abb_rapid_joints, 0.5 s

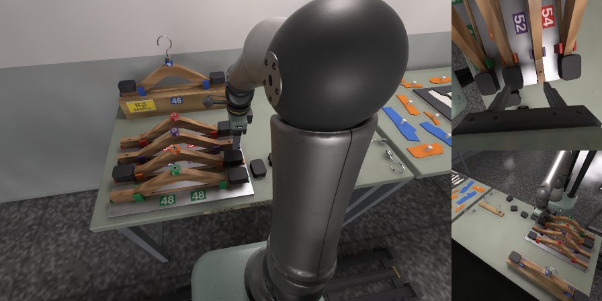R joints -26 11 -25 119 9 51 -88, 449 34 120, 1 4 -100, 99 -10 0, 68. Torso joints 423. Base. Camera 7 138 627, 61 -10 -79, -16 -99 0
MoveAbsJ [-25.9,11.2,-24.7,118.7,8.9,51.1,-88.0], vmax, fine, tool0;
g_MoveTo 67.7;
Set_torso [422.6];
Set_base [0.0,0.0,0.0];

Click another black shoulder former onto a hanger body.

MoveAbsJ [-11.5,13.6,-28.4,125.6,10.8,43.1,-108.2], vmax, fine, tool0;
Set_base [0.0,-0.2,0.0];
